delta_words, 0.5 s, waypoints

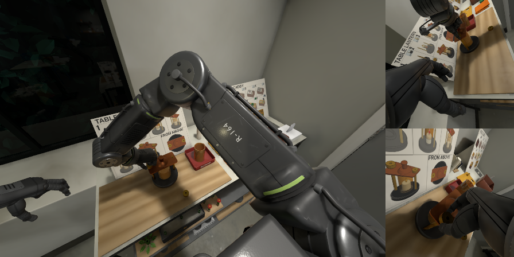R -176 454 310, -1 100 1, 71 0 70, 11, tips 13 23 104, 13 55 105, 6 37 53, -8 35 47, -18 35 43. L -391 386 139, 1 100 0, -49 0 -87, 60, tips 13 -3 105, 20 -76 105, 5 -76 105, -9 -34 55, -18 -33 50. Base. Camera 591, 0 64 77, 100 0 0

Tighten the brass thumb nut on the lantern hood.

R near 1 ccw 28 open 3t500498500i500501500m500500500r500499501l500500500 L right 0 open 1t500500500i500500500m500500499r500500499l500500500 B500500500
